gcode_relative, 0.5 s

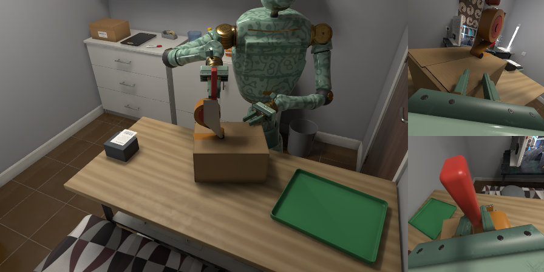R 581 -296 368, 86 -1 -52, 0 -100 1, 22. L 476 -141 176, 59 -80 -11, -80 -60 1, 30. Base. Camera 1591 -293 919, -80 -4 -60, -3 100 -2

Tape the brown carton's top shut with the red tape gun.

T1 G91 G1 X-0.5 Y110.0 Z1.5 A-9.8 B0.3 C0.0 S0.0
